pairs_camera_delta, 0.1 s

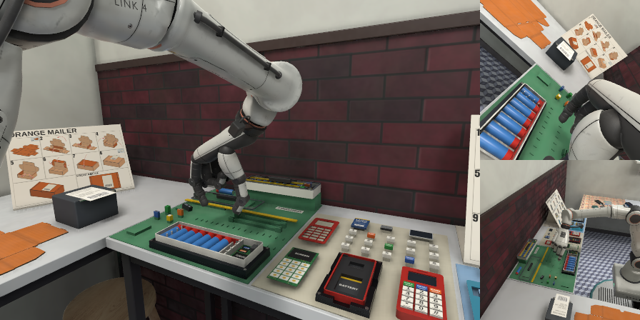R -46 99 684, 7 94 32, -85 -11 51, 45, tips 21 22 174, 21 113 177, 9 62 105, -14 57 92, -31 56 80. Base. Camera 309, -3 -98 -20

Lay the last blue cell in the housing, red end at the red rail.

position x=-2 y=-13 z=+67 rotation rx=+6.9 ry=+1.2 rz=-4.3 grip=-1 thumb thumb_x=+2 thumb_y=+1 thumb_z=+1 index index_x=+0 index_y=+0 index_z=+1 middle middle_x=+0 middle_y=+0 middle_z=+0 ring ring_x=-1 ring_y=+0 ring_z=+1 little little_x=+0 little_y=+0 little_z=+1
